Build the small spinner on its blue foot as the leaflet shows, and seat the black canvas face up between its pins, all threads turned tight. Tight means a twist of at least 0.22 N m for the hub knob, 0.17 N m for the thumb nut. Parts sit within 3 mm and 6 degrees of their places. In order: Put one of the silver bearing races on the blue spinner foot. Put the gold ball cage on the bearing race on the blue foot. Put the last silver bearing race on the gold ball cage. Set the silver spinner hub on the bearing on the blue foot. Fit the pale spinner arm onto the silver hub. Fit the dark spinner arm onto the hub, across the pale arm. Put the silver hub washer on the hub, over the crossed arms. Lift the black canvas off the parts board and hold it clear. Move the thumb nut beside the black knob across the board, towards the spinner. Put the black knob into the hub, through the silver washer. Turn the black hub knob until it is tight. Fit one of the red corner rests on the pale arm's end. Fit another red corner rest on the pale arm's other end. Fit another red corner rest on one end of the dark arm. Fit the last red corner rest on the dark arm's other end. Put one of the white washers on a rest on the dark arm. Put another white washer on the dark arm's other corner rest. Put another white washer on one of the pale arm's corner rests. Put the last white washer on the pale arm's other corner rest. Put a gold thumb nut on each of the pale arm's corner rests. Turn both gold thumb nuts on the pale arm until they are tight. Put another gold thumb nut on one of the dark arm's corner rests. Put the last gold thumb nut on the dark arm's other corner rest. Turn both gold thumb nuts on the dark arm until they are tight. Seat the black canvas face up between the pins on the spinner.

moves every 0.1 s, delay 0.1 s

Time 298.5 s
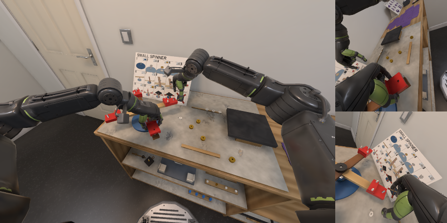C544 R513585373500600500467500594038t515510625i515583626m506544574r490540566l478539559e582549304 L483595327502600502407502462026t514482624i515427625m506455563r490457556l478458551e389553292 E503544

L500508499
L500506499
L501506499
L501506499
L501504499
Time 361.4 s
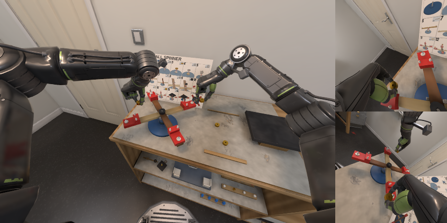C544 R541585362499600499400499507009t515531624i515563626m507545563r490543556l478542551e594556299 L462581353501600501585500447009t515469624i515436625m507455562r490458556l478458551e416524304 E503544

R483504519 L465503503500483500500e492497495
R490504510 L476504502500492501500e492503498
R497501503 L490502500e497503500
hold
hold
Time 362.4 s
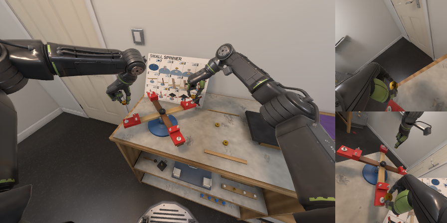C544 R534587371499600500400499504009t516531624i515563626m507545563r490543556l478542551e581554305 L447583354500600501597500474009t515469624i515436625m507455562r490458556l478458551e413521300 E503544

R501499498 L502498498
hold
hold
hold
R501504498 Lt500485496r500499499
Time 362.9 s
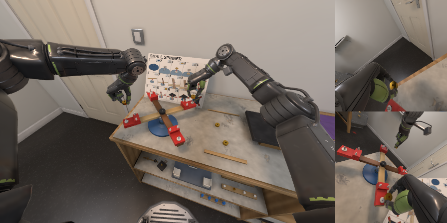C544 R534587371499600500400499504009t516531624i515563626m507545563r490543556l478542551e581554305 L447583354500600501597500474009t515469624i515436625m507455562r490458556l478458551e413521300 E503544

R501509498500500499500
R501510499
R500508499
R500505498
R500503498
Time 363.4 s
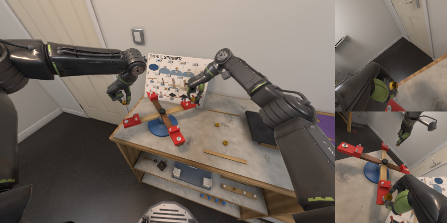C544 R534592371500600499400500504009t516531624i515563626m507545563r490543556l478542551e581556305 L447583354500600501597500474009t515469625i515436625m507455562r490457555l478458551e413521300 E503544

R500502498
R499502498
hold
hold
hold
R500501499t501523492i503480493
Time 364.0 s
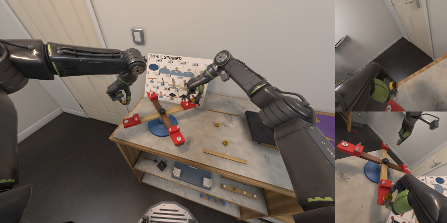C544 R534593371500600500400500504009t516531624i515563626m507545563r490543556l478542551e582557304 L447583354500600501597500474009t515469625i515436625m507455562r490457555l478458551e413521300 E503544

R500503499t502525490i504477491
Rt502526490i504476491
R501501497500501500500
R504500489500508500500t502524491
R508499480500516500500
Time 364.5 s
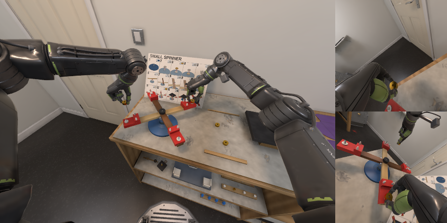C544 R534595370500600499400501506008t516531624i515563626m507545563r490543556l478542551e582558304 L447583354500600501597500474009t515469625i515436625m507455562r490457555l478458551e413521300 E503544

R509498471500522500500
R508499465500525500500t502525490e547500470
R505499467500523500500e538498472
R501499474500519501500e525500479
R499499484500512501500e513498489
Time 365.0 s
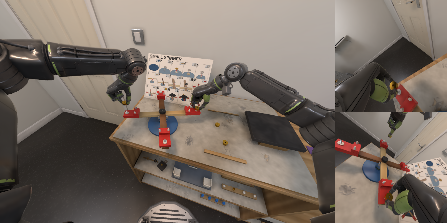C543 R538595355500600500411500545007t516532624i515564626m507545563r490543556l478542551e605560291 L447582354500600501597500474009t515469625i515436625m507455562r490457555l478458551e413521301 E503544

R499499492e504497497
R499499497499501500500e499500501
hold
hold
hold
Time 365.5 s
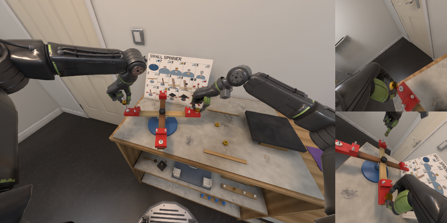C544 R538595353499600499414500551008t515532624i515564626m507545563r490543556l478542551e609560287 L447583354500600501597500474009t515469625i515436625m507455562r490457555l478458551e413521301 E503544

R499499499 L500504499501500500500
L500508499
L499506499
hold
hold
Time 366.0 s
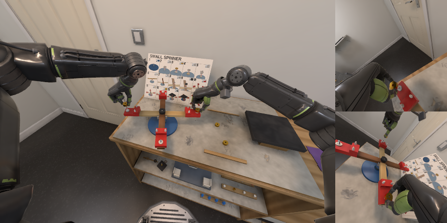C544 R538595353499600499414500551008t515532624i515564626m507545563r490543556l478542551e609560288 L447585354500600501597500474009t515469625i515436625m507455562r490457555l478458551e413522301 E503544

hold
hold
hold
L499499499
L498499499t501484495i502514496
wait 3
L499505499
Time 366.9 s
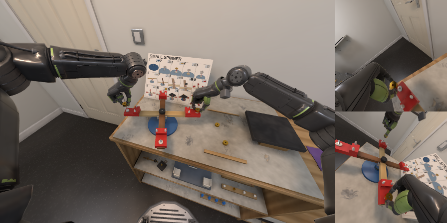C544 R538595353499600499414500551008t515532624i515564626m507545563r490543556l478542551e609560288 L447585354500600501597500474009t515469624i515436626m507455562r490457555l478458551e413522301 E503544

L499510499
L499511499
L499509499501500499500
L500506499
L500503499
